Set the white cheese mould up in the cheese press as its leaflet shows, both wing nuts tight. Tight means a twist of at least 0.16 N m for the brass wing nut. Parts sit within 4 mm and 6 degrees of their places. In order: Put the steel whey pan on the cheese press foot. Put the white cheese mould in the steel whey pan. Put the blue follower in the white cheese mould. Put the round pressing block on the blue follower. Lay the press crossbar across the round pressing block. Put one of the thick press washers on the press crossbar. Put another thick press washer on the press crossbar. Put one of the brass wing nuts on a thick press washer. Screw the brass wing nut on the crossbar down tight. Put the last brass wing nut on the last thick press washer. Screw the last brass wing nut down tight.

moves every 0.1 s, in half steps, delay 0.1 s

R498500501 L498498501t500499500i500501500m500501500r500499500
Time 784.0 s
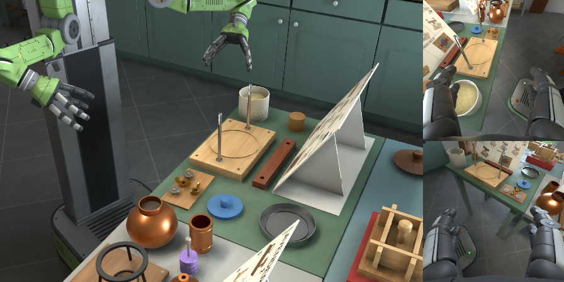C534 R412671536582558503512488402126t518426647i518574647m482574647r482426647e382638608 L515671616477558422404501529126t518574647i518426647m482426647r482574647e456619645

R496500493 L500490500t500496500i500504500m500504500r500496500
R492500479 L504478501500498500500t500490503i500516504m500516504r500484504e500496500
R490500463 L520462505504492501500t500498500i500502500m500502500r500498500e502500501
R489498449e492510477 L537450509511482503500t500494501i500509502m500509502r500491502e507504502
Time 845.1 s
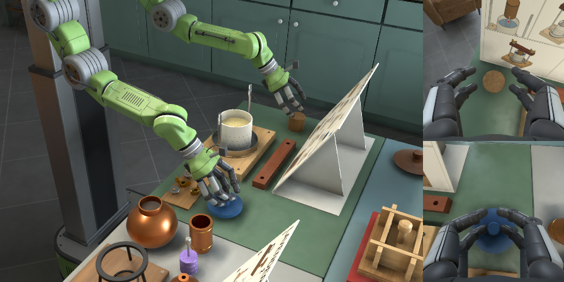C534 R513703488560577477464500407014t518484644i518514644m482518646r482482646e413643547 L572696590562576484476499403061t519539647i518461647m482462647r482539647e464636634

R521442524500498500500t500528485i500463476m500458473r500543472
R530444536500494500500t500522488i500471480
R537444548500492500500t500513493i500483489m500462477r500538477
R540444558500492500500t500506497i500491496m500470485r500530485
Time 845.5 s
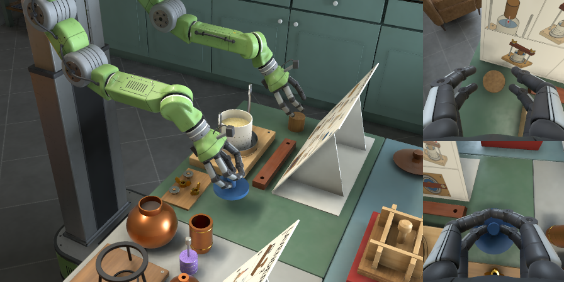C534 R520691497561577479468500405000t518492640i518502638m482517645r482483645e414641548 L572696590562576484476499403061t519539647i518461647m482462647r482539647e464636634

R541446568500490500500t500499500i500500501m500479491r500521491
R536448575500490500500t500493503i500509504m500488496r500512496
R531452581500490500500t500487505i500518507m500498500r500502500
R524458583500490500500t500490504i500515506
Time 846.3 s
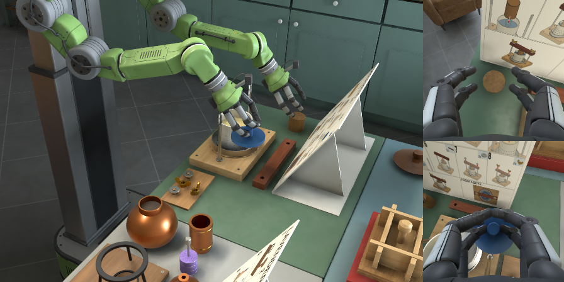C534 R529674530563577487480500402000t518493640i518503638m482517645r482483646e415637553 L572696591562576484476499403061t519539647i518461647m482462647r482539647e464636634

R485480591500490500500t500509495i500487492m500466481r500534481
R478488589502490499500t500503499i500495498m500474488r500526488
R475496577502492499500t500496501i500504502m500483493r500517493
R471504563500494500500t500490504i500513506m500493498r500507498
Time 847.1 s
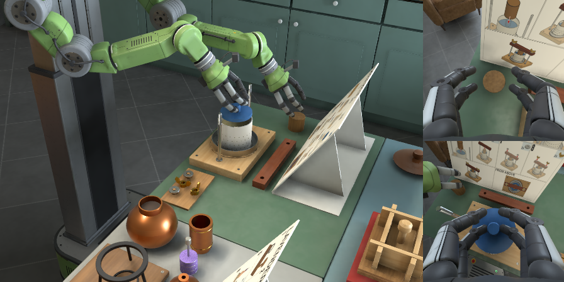C534 R522675555564576492488500401005t518488642i518509642m482517646r482482646e405638556 L572696591562576484476499403061t519539647i518461647m482462647r482539647e464636634

R498500501t500522488i500471481m500458473
Rt500513493i500483489m500462477r500538477
Rt500506497i500491496m500470485r500530485
Rt500499500i500499501m500478491r500521491
Rt500493503i500508504m500488496r500512496
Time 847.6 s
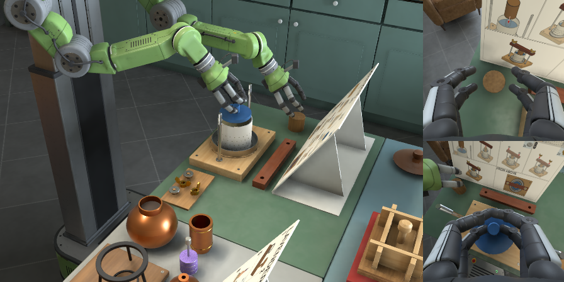C534 R522675555564576493489500401000t518492641i518503639m482517646r482483646e405638556 L572696591562576484476499403061t519539647i518461647m482462647r482539647e464636634

R498498501t500487505i500517507m500498500r500502500
Rt500491503i500513505m500496499r500504499
Rt500509496i500490495m500477490r500523490
Rt500525488i500468481m500462478r500538478
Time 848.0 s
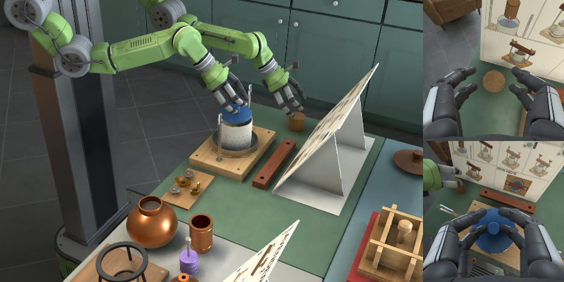C534 R522675555564576493489500401013t518484644i518513644m482518646r482482646e405638556 L572696591562576484476499403061t519539647i518461647m482462647r482539647e464636634

Rt500526486i500465477m500458472r500542472
Rt500516491i500478485
Rt500510494i500486491m500465480r500535480
Rt500503498i500494497m500473487r500527487
Rt500497501i500503502m500482493r500518493
Rt500490503i500512505m500492497r500508497
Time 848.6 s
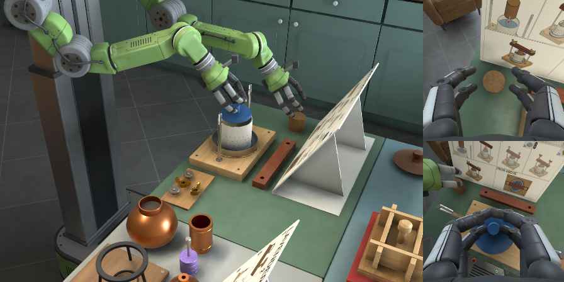C534 R522675555564576493489500401000t518491641i518504639m482517646r482483646e405638556 L572696591562576484476499403061t519539647i518461647m482462647r482539647e464636634

Rt500487504i500517506m500498499r500502499
Rt500498501i500503501m500486495r500514495
Rt500516493i500479489m500469485r500531485
Rt500528485i500464477m500457473r500543473
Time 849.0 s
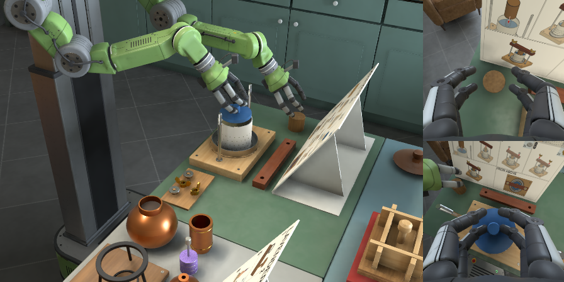C534 R522675555564576493489500401004t518488642i518508641m482517646r482483646e405638556 L572696591562576484476499403061t519539647i518461647m482462647r482539647e464636634

Rt500521488i500472482m500458473r500542473
Rt500512493i500484490m500463478r500537478
Rt500506497i500492496m500471485r500529485
Rt500499500i500501501m500480491r500521491
Rt500493503i500510505m500489496r500511496
R498502501t500487505i500518507m500498500r500502500
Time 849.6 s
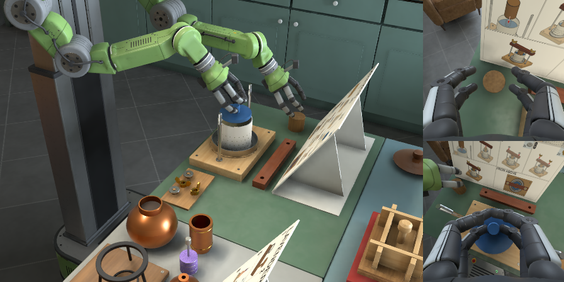C534 R522675555564576493489500401000t518491641i518504639m482517646r482483646e405638556 L572696591562576484476499403061t519539647i518461647m482462647r482539647e464636634

R498510501499500502500t500495503i500508504m500490497r500510497
R498520501499500504500t500512495i500484492m500473487r500528487
R498526501t500527485i500465477m500459473r500542473
R498528501t500523486i500469479m500458472r500542472
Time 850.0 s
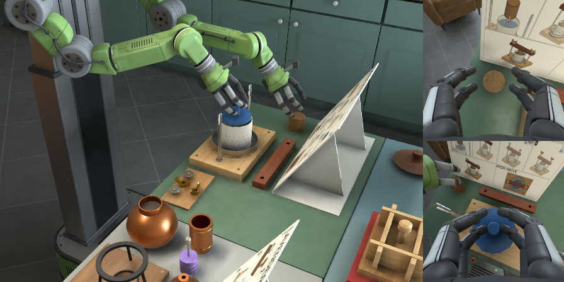C534 R522678555562578492489499401000t518491641i518505640m482517646r482483646e406638556 L572696591562576484476499403061t519539647i518461647m482462647r482539647e464636634

R498528501t500513492i500482488m500461476r500539476
R498522501t500507496i500490495m500469484r500531483 L498498501
R498514501t500501500i500499500m500478490r500522490
R496508501t500494502i500508504m500487495r500513495
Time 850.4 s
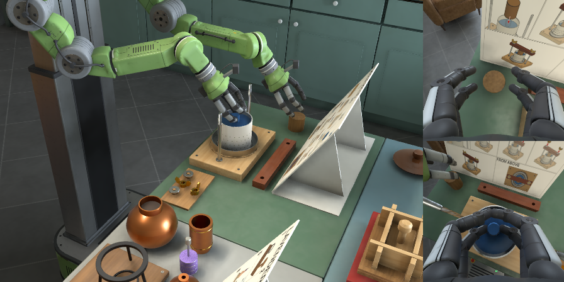C534 R522684555562578492489499401000t518492640i518503638m482517645r482483646e406639556 L572696591562576484476499403061t519539647i518461647m482462647r482539647e464636634

Rt500487505i500517507m500497500r500503499
Rt500488504m500498500r500502499
R498500501t500490503i500513504m500501500r500498500
Rt500492501i500511502m500506500r500494500
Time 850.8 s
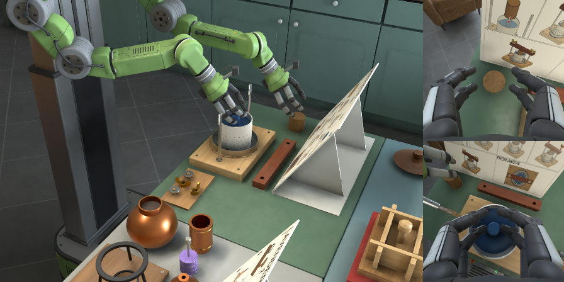C534 R522684555563578492489499401023t518480645i518518645m482519646r482481646e406639556 L572696591562576484476499403061t519539647i518461647m482462647r482539647e464636634

Rt500493501m500507500r500493500
Rt500496501r500494501
hold
hold
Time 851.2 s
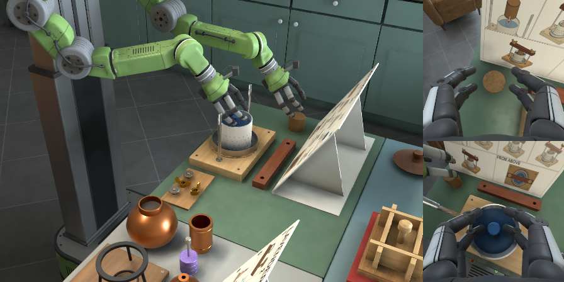C534 R522685555562578492489499401039t518472647i518527647m482526646r482474647e406639556 L572696591562576484476499403061t519539647i518461647m482462647r482539647e464636634

Rt500501500
Ri500499500
hold
Rt500501500
hold
R498496501
R498484501
R498470499
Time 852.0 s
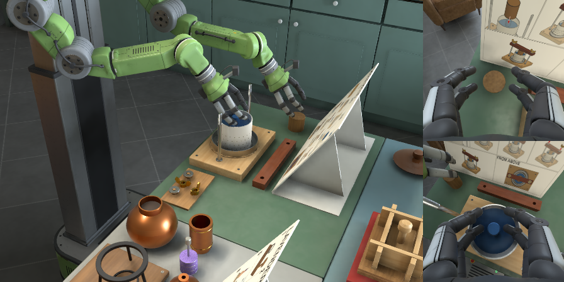C534 R522682555563578492489499401037t518474647i518526647m482526646r482474647e406639556 L572696591562576484476499403061t519539647i518461647m482462647r482539647e464636634

R497454497
R494442491t500497500i500503500m500503500r500497500
R490434478500504500500e502494499
R485432465500510500500e502494499
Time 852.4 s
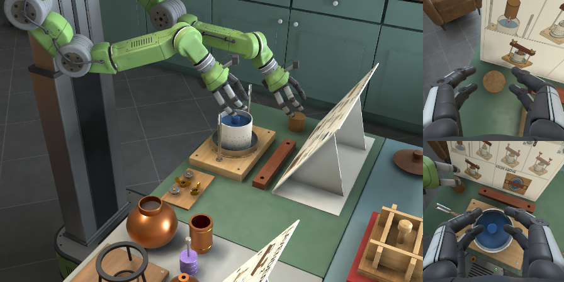C534 R521672553563578492488499401041t518472647i518528647m482528646r482472647e406637556 L572696591562576484476499403061t519539647i518461647m482462647r482539647e464636634

R479430450501514502500
R475430436501518502500
R471430427501520502500
R467432422500522500500
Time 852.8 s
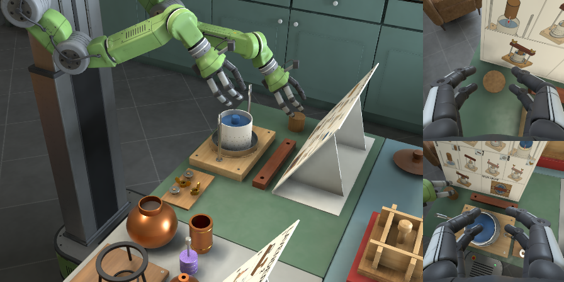C534 R516657540561578485476500403042t518471647i518529647m482529646r482471647e406634555 L572696591562576484476499403061t519539647i518461647m482462647r482539647e464636634

R466436416498522501500
R465438412498522501500
R464444410500522500500
R464446410500524500500
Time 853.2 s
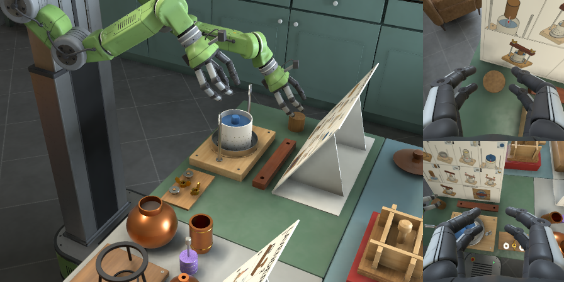C534 R509644521558578476461501408042t518471647i518529647m482529646r482471647e406631554 L572696591562576484476499403061t519539647i518461647m482462647r482539647e464636634

R464450408498524501500
R464454408498522499500
R461458407498520499500e516490483
R462466409498520499500e517492479
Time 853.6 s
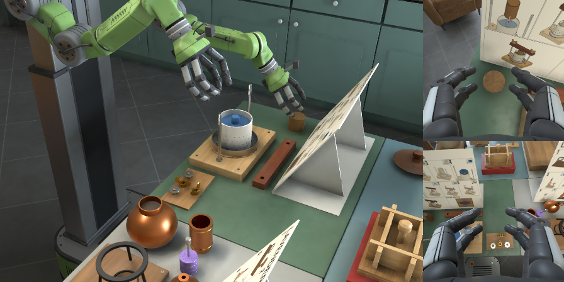C534 R500633498554577466446501416042t518471647i518529647m482529646r482471647e410628551 L572696591562576484476499403061t519539647i518461647m482462647r482539647e464636634

R466478418498516499500e513496480
R472492433498510499500e508498483
R480506456e501502489
R490514478500502500500e499506496
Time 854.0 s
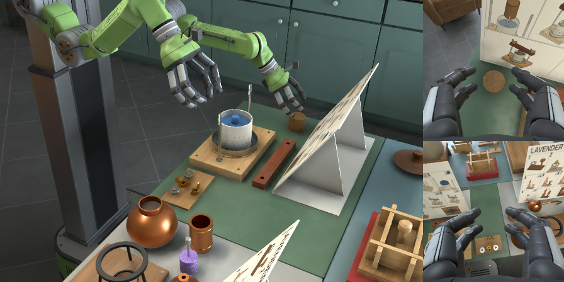C534 R496632486552576462441501419042t518471647i518529647m482529646r482471647e412627548 L572696590562576484476499403061t519539647i518461647m482462647r482539647e464636634

R494510493e498506499
Re500502500
R499498502
hold
